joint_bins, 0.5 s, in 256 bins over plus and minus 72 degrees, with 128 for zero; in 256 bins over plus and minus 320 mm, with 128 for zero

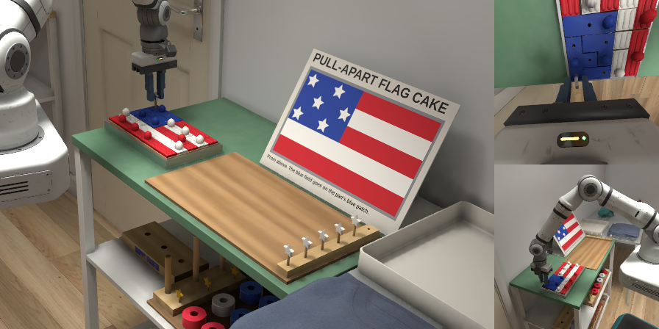R joints -41 53 88 -2 39 120, 516 392 71, 0 -2 -100, -97 -22 0, 21. Torso joints 583. Base. Camera -118 -1354 803, 42 79 -45, 89 -44 5

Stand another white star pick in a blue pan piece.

129 123 130 128 131 127 50 128 128 128 128
